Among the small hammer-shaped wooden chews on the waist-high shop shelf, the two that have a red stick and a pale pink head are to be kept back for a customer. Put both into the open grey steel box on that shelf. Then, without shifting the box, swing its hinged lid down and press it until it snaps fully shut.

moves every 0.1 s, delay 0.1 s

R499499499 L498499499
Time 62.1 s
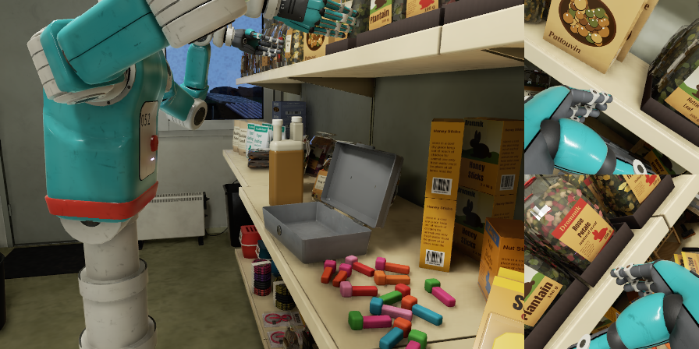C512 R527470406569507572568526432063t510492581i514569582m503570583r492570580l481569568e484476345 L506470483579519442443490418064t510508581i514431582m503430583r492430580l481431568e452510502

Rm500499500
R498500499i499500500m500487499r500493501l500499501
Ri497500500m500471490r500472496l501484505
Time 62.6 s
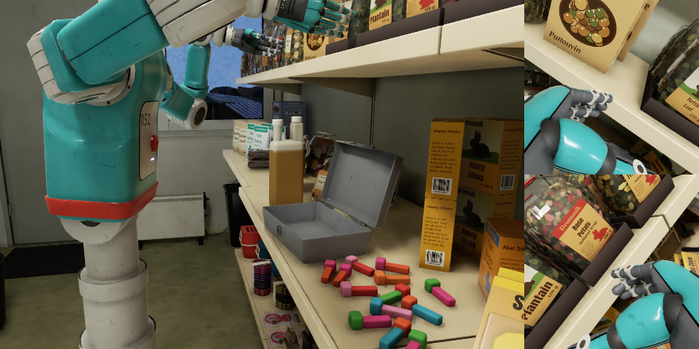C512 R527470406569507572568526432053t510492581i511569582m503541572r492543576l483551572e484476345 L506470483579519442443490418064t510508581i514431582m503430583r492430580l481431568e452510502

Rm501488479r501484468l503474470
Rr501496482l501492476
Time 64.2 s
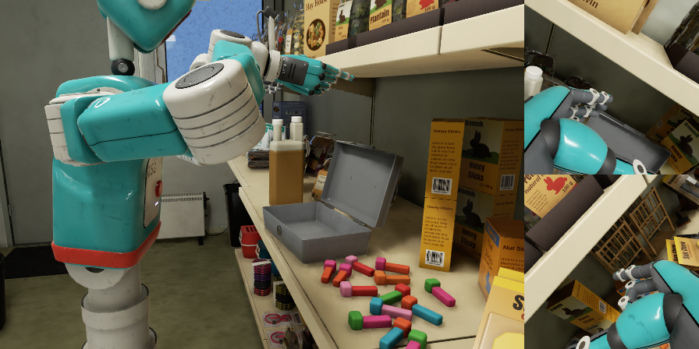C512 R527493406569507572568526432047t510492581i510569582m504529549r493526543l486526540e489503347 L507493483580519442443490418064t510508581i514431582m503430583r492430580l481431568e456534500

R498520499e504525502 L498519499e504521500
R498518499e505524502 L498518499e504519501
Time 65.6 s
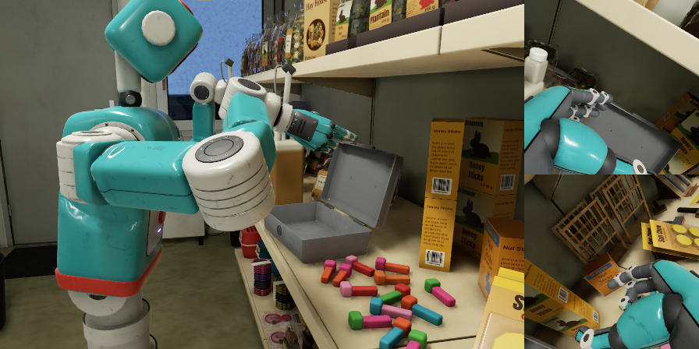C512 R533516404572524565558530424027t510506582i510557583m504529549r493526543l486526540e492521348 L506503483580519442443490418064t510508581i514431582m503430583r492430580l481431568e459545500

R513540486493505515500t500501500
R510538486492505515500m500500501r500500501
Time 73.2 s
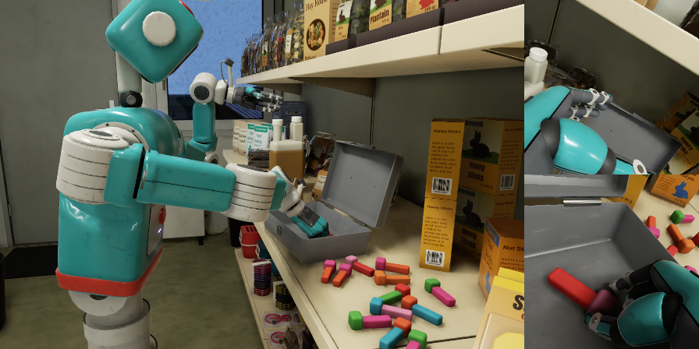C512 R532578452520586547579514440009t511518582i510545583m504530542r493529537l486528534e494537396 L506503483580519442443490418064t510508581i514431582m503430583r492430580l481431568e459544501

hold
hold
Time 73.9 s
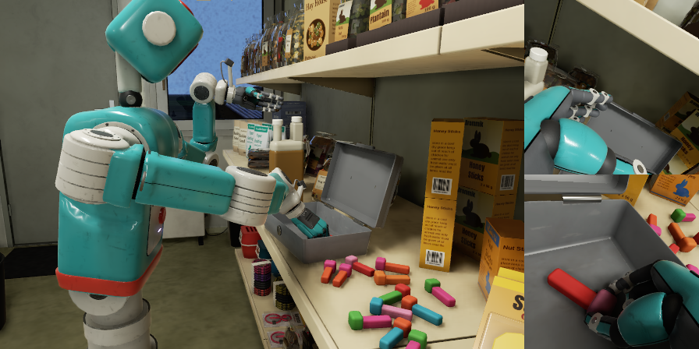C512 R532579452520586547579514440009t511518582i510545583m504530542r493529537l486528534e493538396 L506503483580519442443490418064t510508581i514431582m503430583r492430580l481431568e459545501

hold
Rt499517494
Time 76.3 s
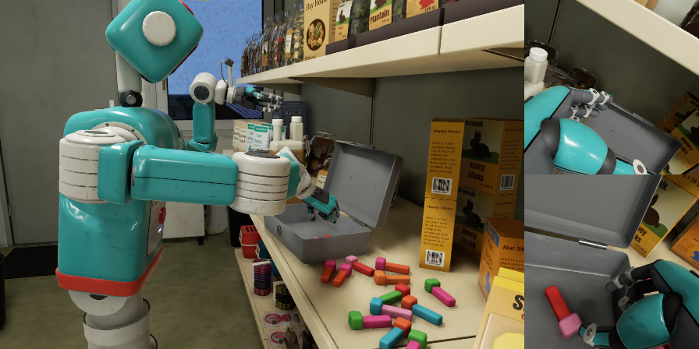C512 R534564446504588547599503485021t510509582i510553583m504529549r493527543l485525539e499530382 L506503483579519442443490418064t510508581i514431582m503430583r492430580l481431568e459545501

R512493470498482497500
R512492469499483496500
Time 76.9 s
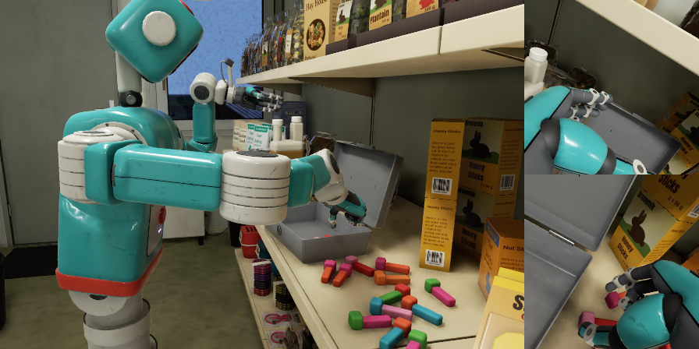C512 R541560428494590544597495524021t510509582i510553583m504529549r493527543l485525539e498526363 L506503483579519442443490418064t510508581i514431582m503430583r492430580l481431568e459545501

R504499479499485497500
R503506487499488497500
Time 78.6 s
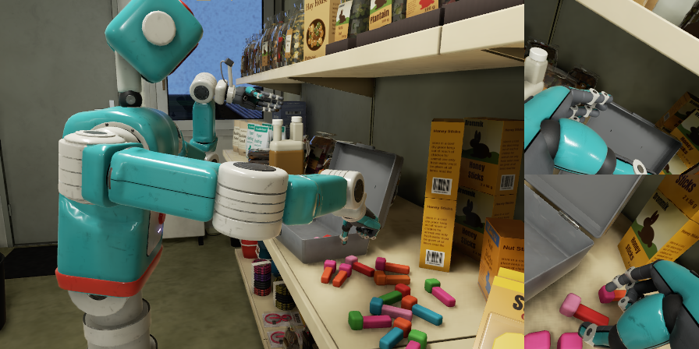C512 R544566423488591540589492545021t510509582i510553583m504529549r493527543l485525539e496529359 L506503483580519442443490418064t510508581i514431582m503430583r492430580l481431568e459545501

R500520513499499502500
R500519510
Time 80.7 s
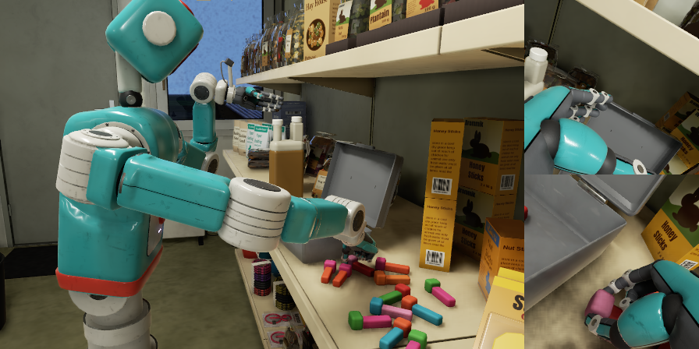C512 R545580429485591538589495546009t510517582i511544583m504529546r493527541l486526537e497537370 L506503483580519442443490418064t510508581i514431582m503430583r492430580l481431568e459545501

hold
hold
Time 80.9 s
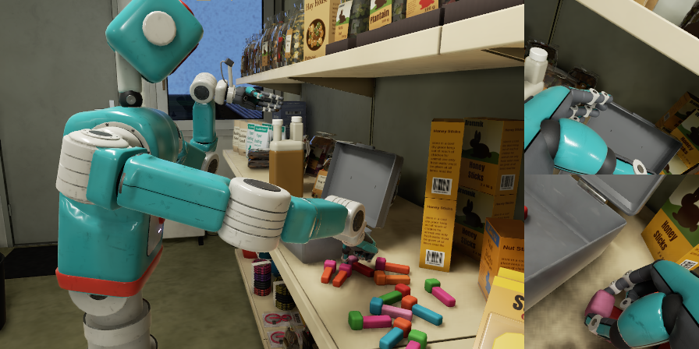C512 R545580429485591538589495546009t510517582i510544583m504529545r494527540l487526536e497537370 L506503483580519442443490418064t510508581i514431582m503430583r492430580l481431568e459545501

R498490499m500500498r500500498l500500499 L504504502502502500500
R497479500 L510510506505503501500
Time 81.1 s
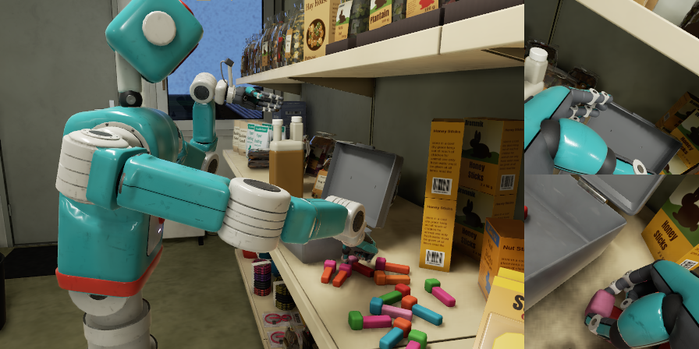C512 R545580429485591538589495546009t510517582i510544583m504529544r494527539l487526535e497537370 L506503483580519442443490418064t510508581i514431582m503430583r492430580l481431568e459545501

R497471501 L514514508507504502500
R495467504 L517516508508505502500
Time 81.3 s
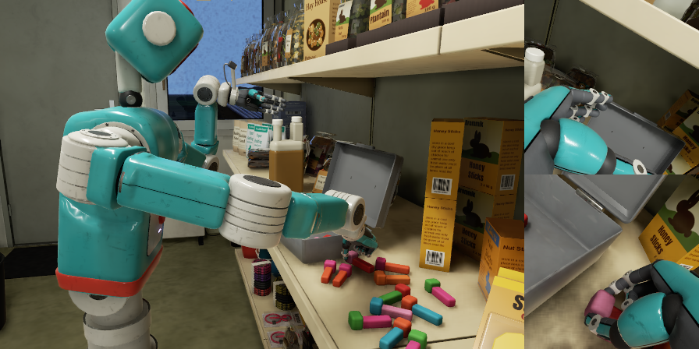C512 R545576430485591538589495546009t510517582i510544583m504529543r494526538l486526535e498535369 L508505484578521441441492419064t510508581i514431582m503430583r492430580l481431568e459547499

R491467513500502500500 L520518509509506501500
R485471524500504500500 L522521509509507501500
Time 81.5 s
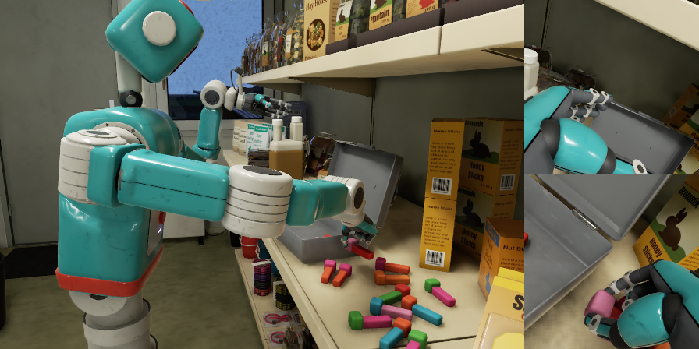C512 R544569430485591538589495546009t510517582i510544583m504529543r494526538l486526534e498531368 L512509486575526440438496421064t510508581i514431582m503430583r492430580l481431568e459549498

R479479534500504500500 L524521508510507500500
R475487539500504500500 L525519507511507500500
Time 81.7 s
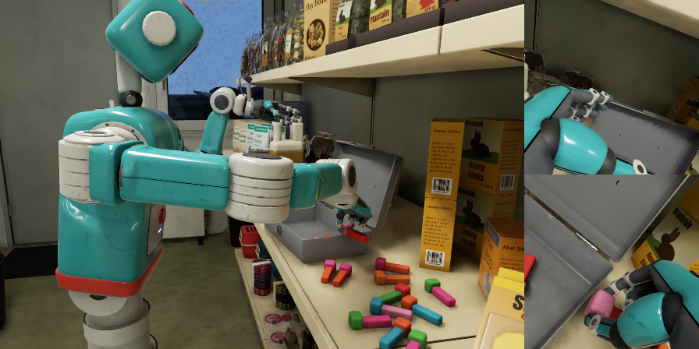C512 R541561438486591539590496543009t510517582i510544583m504529542r494526538l486526534e499525372 L519515489571532437433502426064t510508581i514431582m503430583r492430580l481431568e458553496

R473490540500504500500 L525515506511507501500
R473492540500504500500 L524510506511507501500
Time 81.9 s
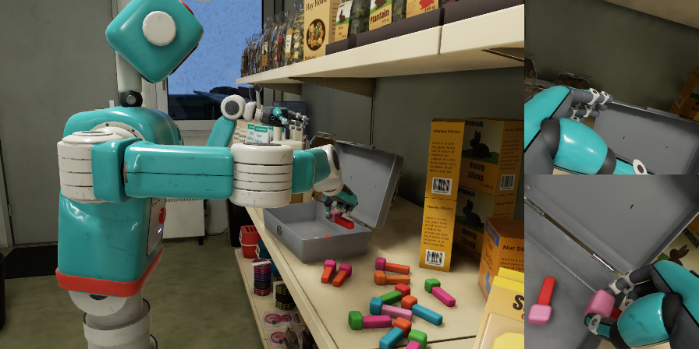C512 R535559447487591539591496540009t510517582i510544583m504529542r494526538l486526534e499523378 L525519490567537436429508430064t510508581i514431582m503430583r492430580l481431568e459552496

R472500539500504500500e496506534 L523506505510507502500
R474510536501504500500e494515534 L523504505510506503500
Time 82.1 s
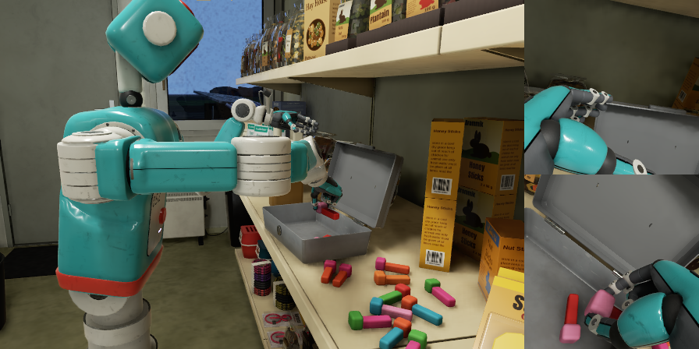C512 R531558453488591539592496538009t510517582i510544583m504529542r494526538l486526534e499523382 L529521491565542436426511433064t510508581i514431582m503430583r492430580l481431568e460551497

R480522527501503500500e492524528 L523502506511506503500
R486531518e491527521 L521501505510506503500
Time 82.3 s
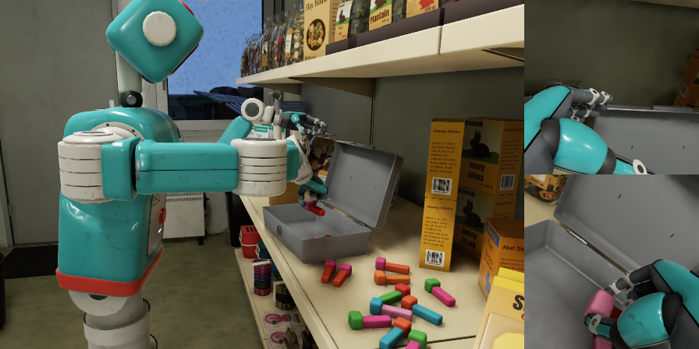C512 R525561463490591539594495535009t510517582i510544583m504529542r494526538l486526534e497529391 L535522493559550437422515439064t510508581i514431582m503430583r492430580l481431568e464545499

R492533509500501500500e491525514 L519500505509505503500
R495529503e492524509 L517500504509504502500
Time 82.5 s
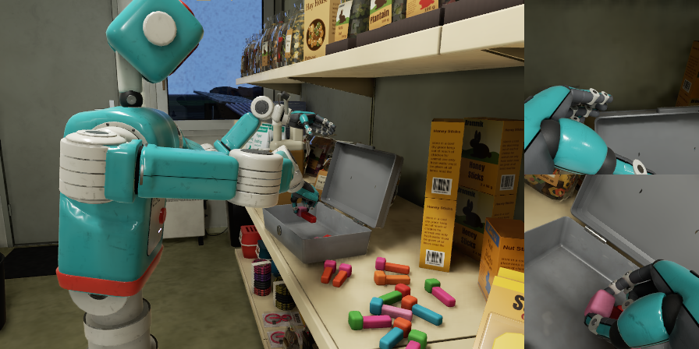C512 R523567466490591540594496534009t510517582i510544583m504529542r494526538l486526534e496531393 L539523494556554437420517443064t510508581i514431582m503430583r492430580l481431568e465543499

R497523500e493519506 L514500503507504502500
R498517499 L510501501506504502500
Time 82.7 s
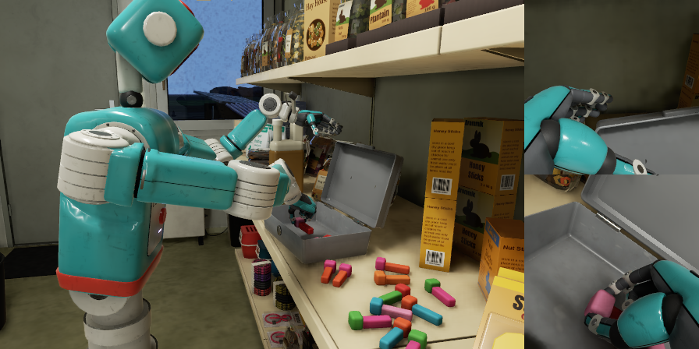C512 R522575467490591540594496534009t510517582i510544583m504529542r494526538l486526534e494538395 L544523496552560440417520447064t510508581i514431582m503430583r492430580l481431568e470539498

R498508499 L505501500
R498502499
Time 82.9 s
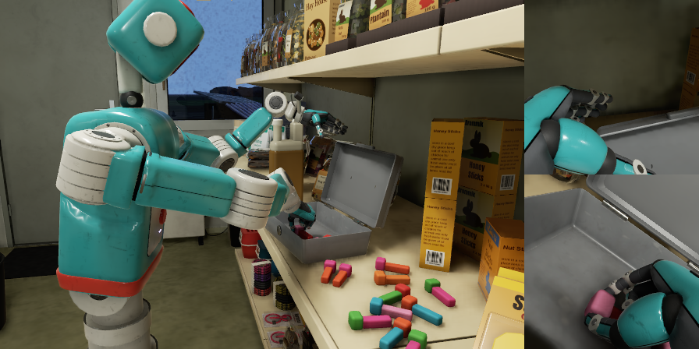C512 R522578467490591540594496534009t510517582i510544583m504529542r494526538l486526534e493539395 L546524496550563441416520450064t510508581i514431582m503430583r492430580l481431568e471538498

hold
hold
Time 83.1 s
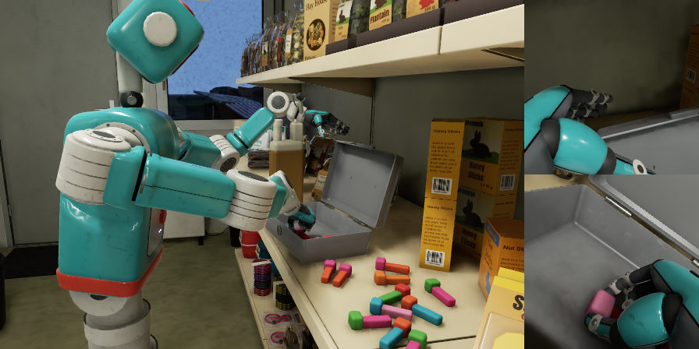C512 R522578468490591540594496534009t510517582i510544583m504529542r494526538l486526534e493540396 L546524497550563441415520451064t510508581i514431582m503430583r492430580l481431568e472538497

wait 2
L498498498
R499498497 L497498497
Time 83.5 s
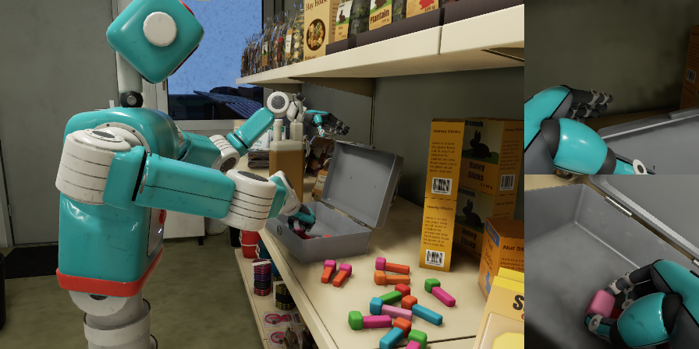C512 R522578468490591540594496534009t510517582i510544583m504529542r494526538l486526534e493540396 L546524497550563441416520450064t510508581i514431582m503430583r492430580l481431568e472538497

hold
R498499498
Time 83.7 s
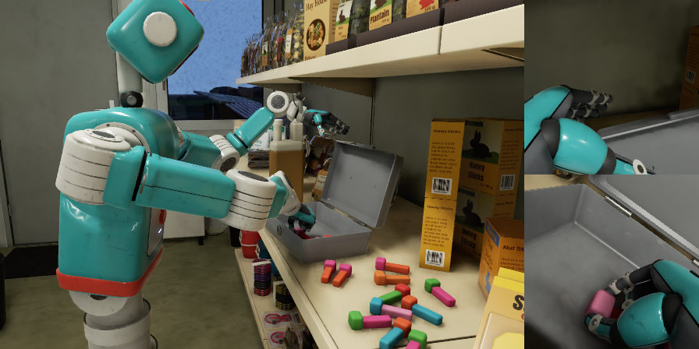C512 R522578467490591540594496534009t510517582i510544583m504529542r494526538l486526534e493539395 L546524496550563441416520451064t510508581i514431582m503430583r492430580l481431568e472538498

hold
hold
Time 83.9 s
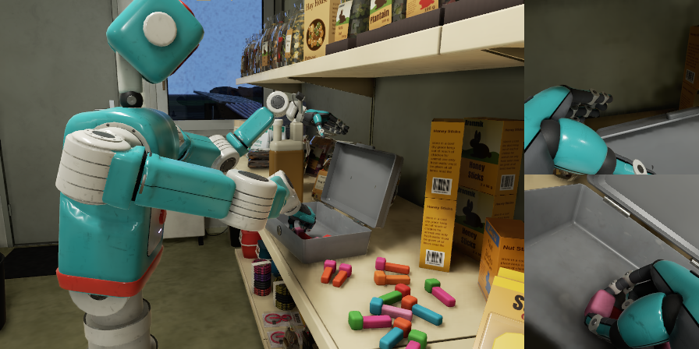C512 R522578467490591540594496534009t510517582i510544583m504529542r494526538l486526534e493540395 L546524496550563441416520450064t510508581i514431582m503430583r492430580l481431568e472538498

Rt500511497i501489497r500501500 L505503500503502501500
R498497498t500502500i500498500r500501500 L512506502506503502500
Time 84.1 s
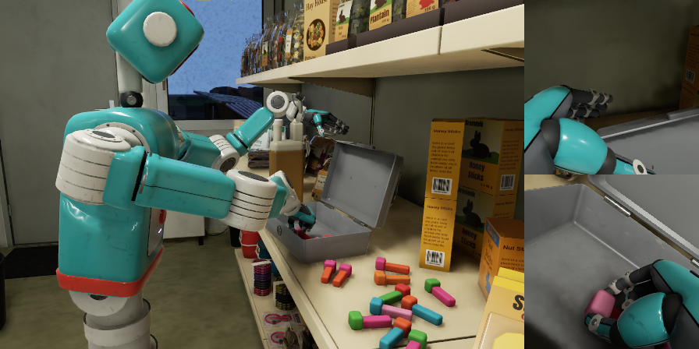C512 R522578467490591540594496534009t510517582i510544583m504529542r494526538l486526534e493540395 L546524496550563441416520450064t510508581i514431582m503430583r492430580l481431568e472538498

R498488498t500498500i500502500r500499500 L514510502507503503500
R497477498t500496500i500503500r500499500 L512513501507503503500
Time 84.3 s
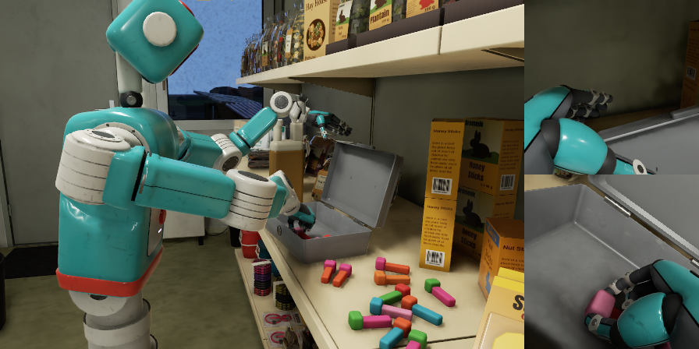C512 R522578467490591540594496534010t510517582i510545583m504529542r494527538l486526534e494539395 L549525497548567442414521453064t510508581i514431582m503430583r492430580l481431568e475537496

R493467497t500494500i500506500m500500501r500499501l500500501 L509515500505503502500
R488460495i500506500m500500504r500500502 L505515499504502501500
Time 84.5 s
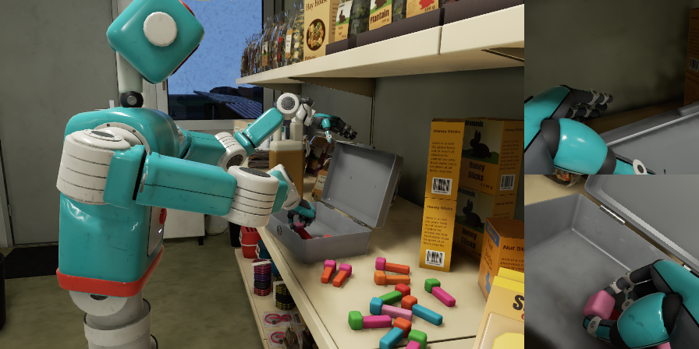C512 R522573467490591540594496534012t510515582i510546583m504529542r494526538l486526534e494537394 L552528498544571445412521456064t510508581i514431582m503430583r492430580l481431568e477536495

R477458492i500503500l500500503 L502515497
R467461489t500499500m500500504r500501503e506474490 L499513497
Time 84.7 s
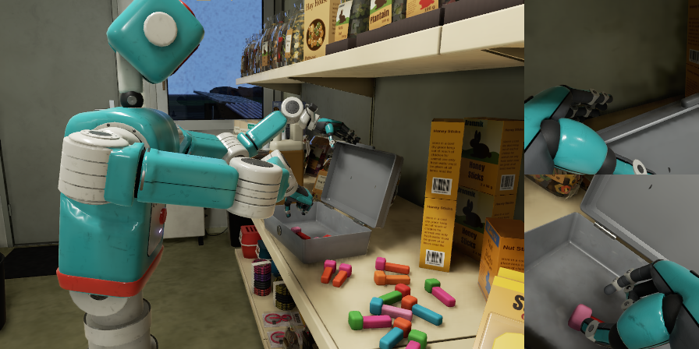C512 R520565466490591540594495534018t510511582i510550583m504528544r494526539l486526535e496533393 L554532498543572446412521459064t510508581i514431582m503430583r492430580l481431568e478537494

R463468487499500501500m500500503e504477492 L494507496501500500500
R463476487r500500502l500500502e502479495 L487500495502501500500
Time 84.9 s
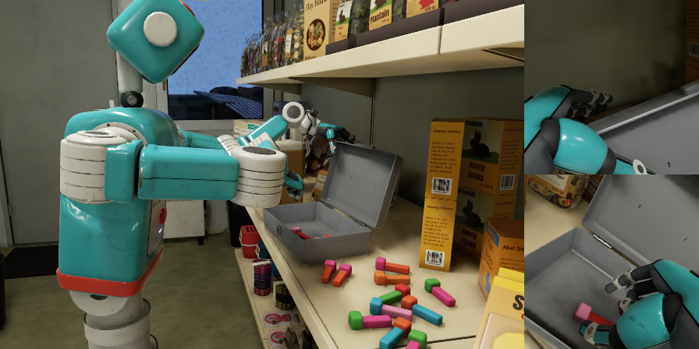C512 R513556464490591540594495534019t510510582i510551583m504528546r494526540l486525537e498527390 L554535497543573446411522459064t510508581i514431582m503430583r492430580l481431568e477538494

R468481490e501479495 L480494492505502498500
R475486492r500500501e500484497 L474490490508503497500
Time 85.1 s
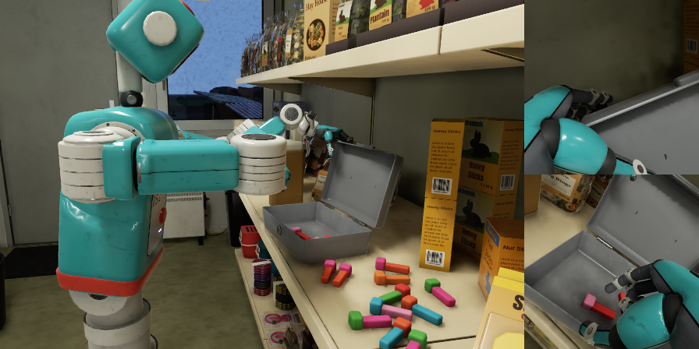C512 R504550461489592539594496534019t510510582i510551583m504528548r494526542l486525538e498520388 L551535496542574448411523460064t510508581i514431582m503430583r492430580l481431568e473540496

R486492495r500500502e499491499 L468490489511503497500
Re500498500 L465491488512504496500e484500508
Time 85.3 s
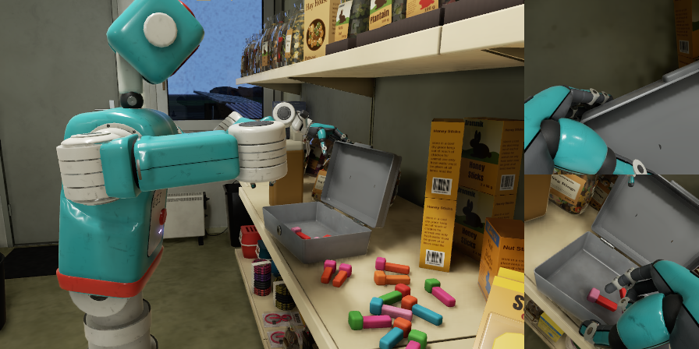C512 R499548460489592539594497534019t510510582i510551583m504528548r494526542l486525539e498518388 L545533494543576452411528464064t510508581i514431582m502429583r491429580l481431568e467541499

L467494487512504494500e471502510
L471499488512504492500
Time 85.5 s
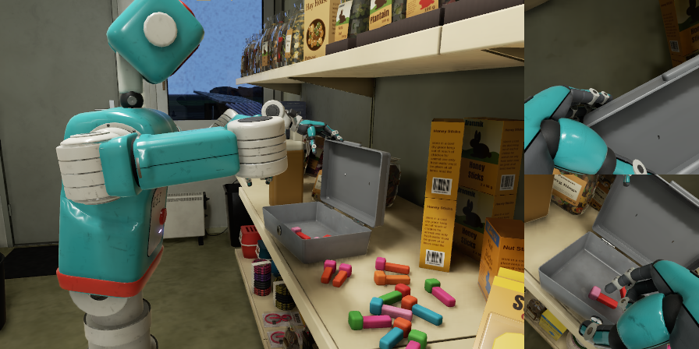C512 R499547460489592539594497534019t510510582i510551583m504528548r494526543l486525539e498518388 L540532493543579457411532468064t510508581i514430582m502429583r492429580l481431568e465541500

L470507487512504492500
L468514486511504491500m501501500
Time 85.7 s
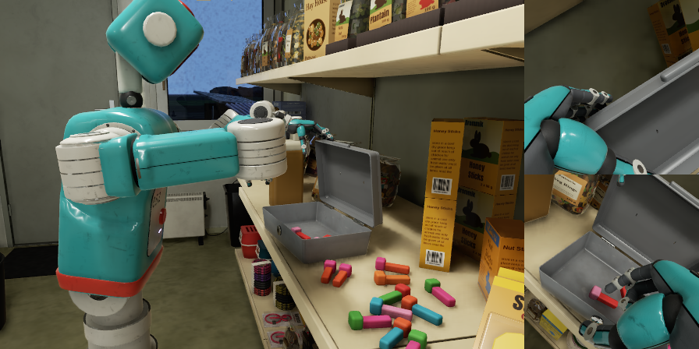C512 R499547460489592539594497534019t510510582i510551583m504528548r494526544l486525539e498518388 L534531490547580463412540474064t510508581i514430582m502429583r492430580l481431568e458542502

L466521486510503490500m501502500
L467527486509502490500
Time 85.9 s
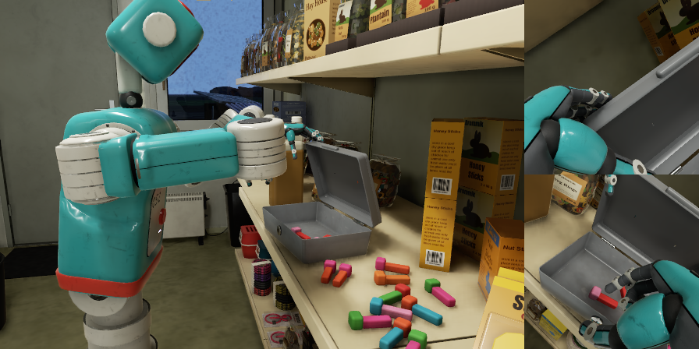C512 R499547460489592539594497534019t510510582i510551583m504528548r494526544l486525539e498518388 L527534488552579468414548480064t510508581i514429581m503429582r492430580l481431568e452549500

L470531488508502489500i499503501m500501500
L473533489508502488500m500499500
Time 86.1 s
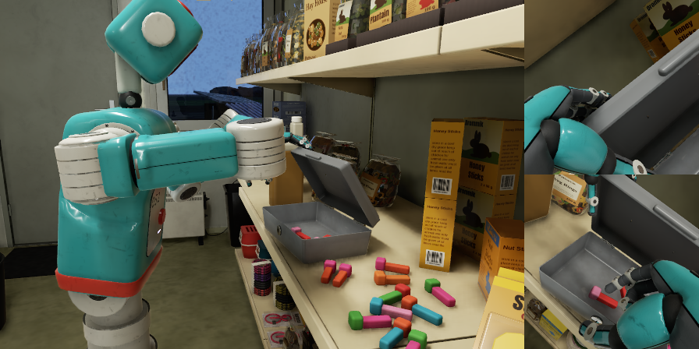C512 R499547460489592539594497534019t510510582i510551583m504528548r494526544l486525539e498518388 L519541484559576473419557486064t510508581i514430582m503431582r492430580l481431568e441562491

L478532491507502488500
L484530493505502489500i500499500
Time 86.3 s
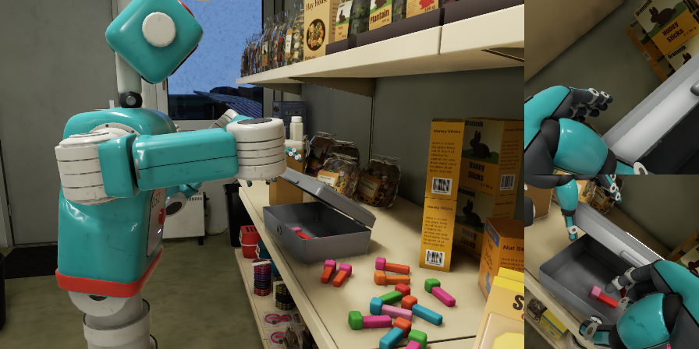C512 R499547460489592539594497534019t510510582i510551583m504528548r494526544l486525539e498518388 L515547483564573476424564490064t510510581i514431582m503431582r492430580l481431568e437565486

L490525496503501491500t499497501
L493519498503501493500
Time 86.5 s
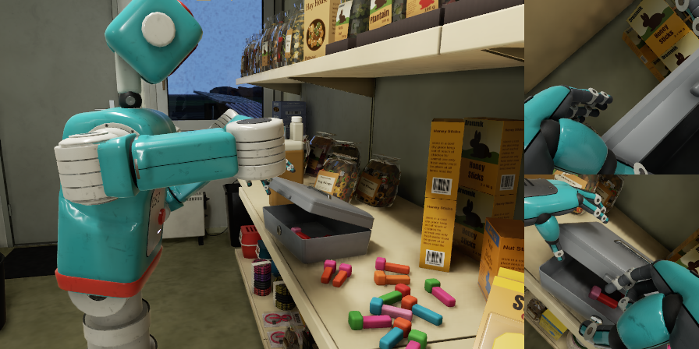C512 R499547460489592539594497534019t510510582i510551583m504528548r494526544l486525539e498518388 L511555481571567478430571494064t510510580i513430582m503430583r492430580l481431568e427569477

L492511499t499496501
L490505499t499495501
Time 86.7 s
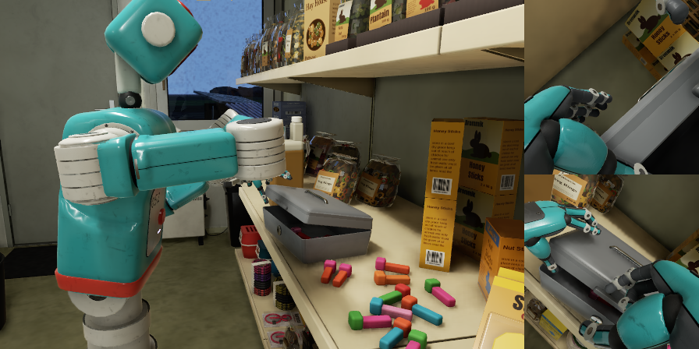C512 R499547460489592539594497534019t510510582i510551583m504528548r494526544l486525539e498518388 L510558481573565479433574495064t510510580i514430582m503430583r492430580l481431568e425569476

L488502498t499495501
L487502497
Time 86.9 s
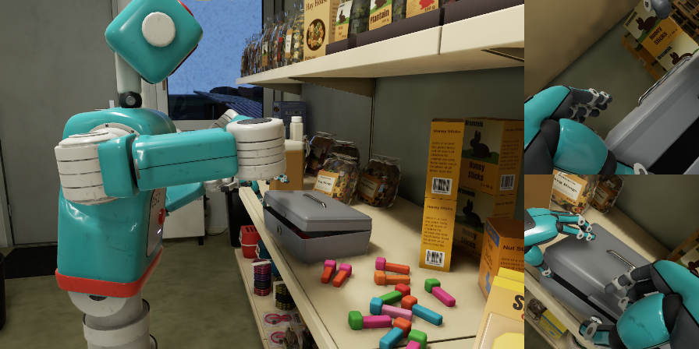C512 R499547460489592539594497534019t510510582i510551583m504528548r494526544l486525539e498518388 L508559481574564479434575496064t510509581i514430582m503430583r492430580l481431568e423568474

L489505497500500502500t500499501
L490508497t500502500
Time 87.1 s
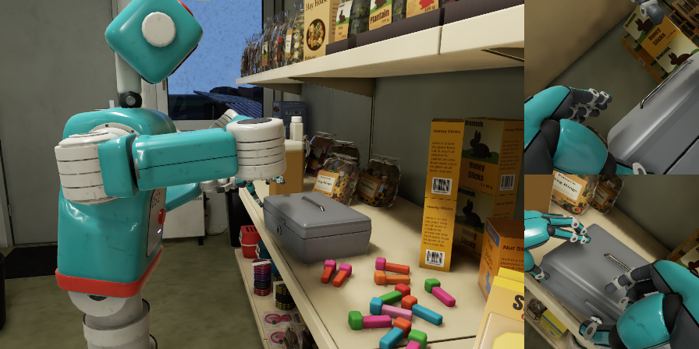C512 R499547460489592539594497534019t510510582i510551583m504528548r494526544l486525539e498518388 L505560481574564479434575496064t510506581i514430582m503430583r492430580l481431568e420567473

L492511498500500502500
L493513498500500502500
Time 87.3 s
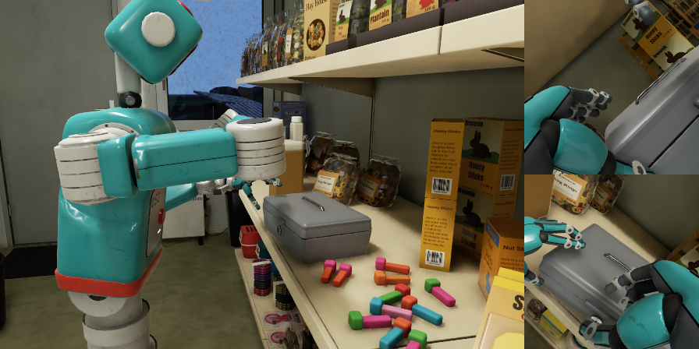C512 R499547460489592539594497534019t510510582i510551583m504528548r494526544l486525539e498518388 L503561480573565479432574495064t510507582i514430582m503430582r492430580l481431568e418567472

L495513498
L497511498500500501500
